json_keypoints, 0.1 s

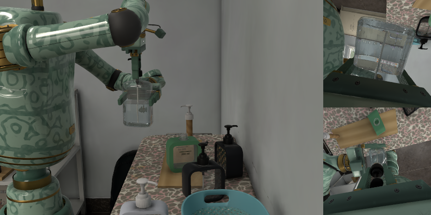R 368 46 1081, -2 3 -100, -3 -100 -3, 33. L 364 27 993, -19 -97 -17, 98 -20 0, 96. Base. Camera 553 -1241 1260, -8 97 -22, 100 8 -3
{"right": {"points": [371.1, 41.9, 1200.8, 369.1, 72.4, 1081.8, 367.3, 19.3, 1080.1]}, "left": {"points": [387.0, 143.2, 1013.2, 420.4, 15.9, 993.0, 307.1, 38.6, 992.9]}, "base": [0.0, 0.0, 0.000]}

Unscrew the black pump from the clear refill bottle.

{"right": {"points": [372.0, 42.4, 1201.3, 356.6, 89.9, 1082.6, 384.8, 1.1, 1080.0]}, "left": {"points": [385.2, 143.7, 1013.8, 412.8, 17.5, 993.2, 310.9, 38.2, 992.6]}, "base": [0.1, 0.1, 0.000]}
